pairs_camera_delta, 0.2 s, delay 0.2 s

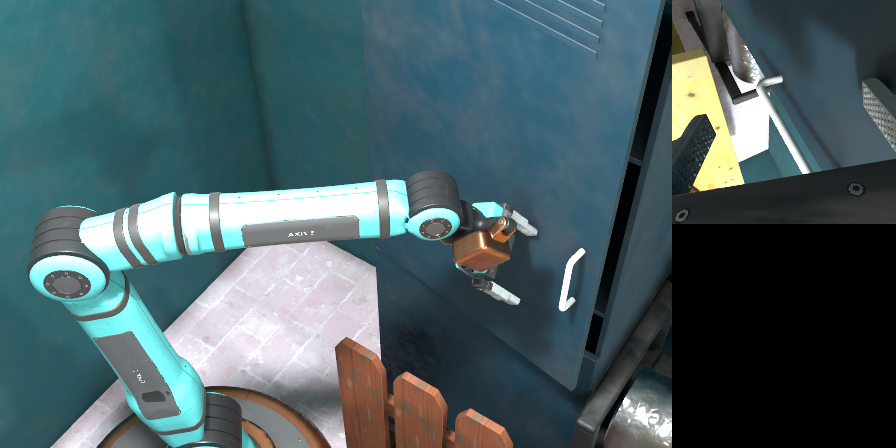R 297 65 1576, 69 42 59, 29 -91 30, 110. Camera 2347, -7 -65 -76

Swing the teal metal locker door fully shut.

position x=+40 y=-26 z=+18 rotation rx=-0.9 ry=-3.9 rz=-5.2 grip=+1
